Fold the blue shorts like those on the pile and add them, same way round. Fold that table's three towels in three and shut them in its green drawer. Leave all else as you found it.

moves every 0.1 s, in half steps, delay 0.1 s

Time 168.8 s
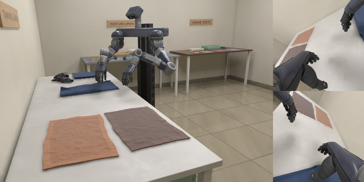C517 R430599661500600500483500401081t515499624i521595626m504595625r488595622l472596607e408587750 L479599641500600500555500583080t515501625i521406626m504406625r488405621l472404607e564582676

hold
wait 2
R498500504
L499498502
hold
hold
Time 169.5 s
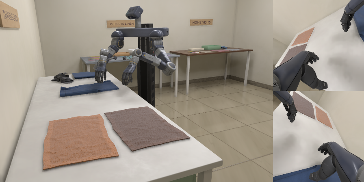C517 R429599662500600500483500401081t515499624i521595626m504595625r488595622l472596607e408588750 L479599641500600500555500583080t515501625i521406626m504406625r488405621l472404607e564582676

hold
R501494503 L501494503
R501482503e498480499 L501482503e502478496
R501464503e498462499 L501464503e502460496
R501452503e499454497 L501452503e499454497
R501450503e498454495 L501450503e497456496
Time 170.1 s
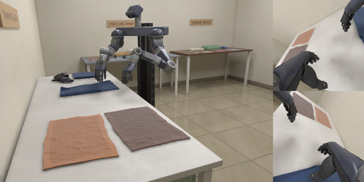C517 R429594662500600500483500401081t515499624i521595626m504595625r488595622l472596607e408581750 L479594641500600500555500583080t515501625i521406626m504406625r488405621l472404607e564575676

R499452502e498456495 L499452502e497456496
R499462502e500460500 L499462502e498460499
R501478503e504470505 L501478503e502470505
hold
hold
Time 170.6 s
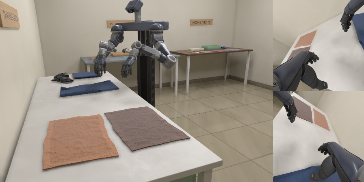C517 R429584662500600500483500401081t515499624i521595626m504595625r488595622l472596607e408572751 L479584642500600500555500583080t515501625i521406626m504406625r488405621l472404607e564566676

L500498500
hold
hold
B500501498
B501504490
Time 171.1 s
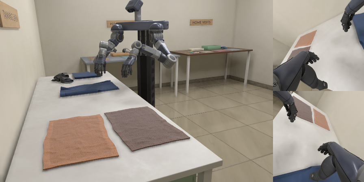C517 R429584662500600500483500401081t515499624i521595626m504595625r488595622l472596607e408573751 L479584641500600500555500583080t515501625i521406626m504406625r488405621l472404607e564566676

B502508479
B503512468
B504515458
B505519449
B506522441
